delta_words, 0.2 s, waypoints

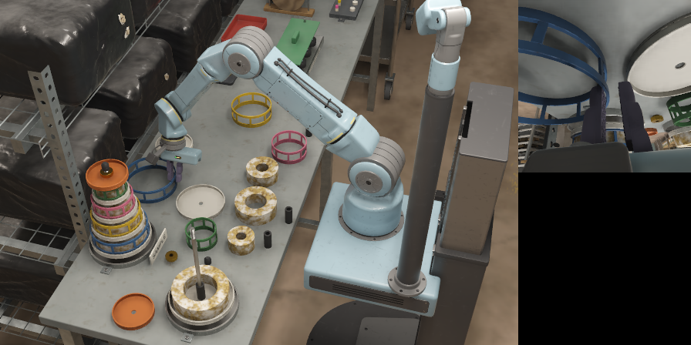R -278 1330 1446, -9 95 -29, 95 0 -30, 14. Base. Camera 1382, -2 68 74, 100 3 0

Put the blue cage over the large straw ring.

R right 0 close 14 B500500500
